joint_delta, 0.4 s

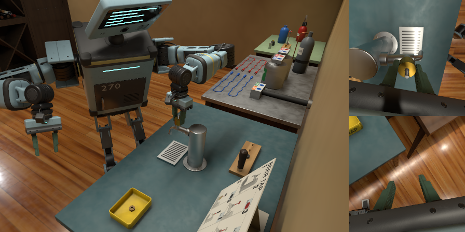R joints 92 79 -61 138 -113 89 42, 422 -356 953, 40 -11 -91, 20 -96 21, 50. L joints 130 42 -98 117 -81 87 4, 440 171 968, 0 1 -100, -93 -36 0, 33. Torso joints 401. Base. Camera 1204 -208 1533, -76 36 -54, 41 91 2

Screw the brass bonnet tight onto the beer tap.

R502501502500503501499500 L488500518495500509001488 T499
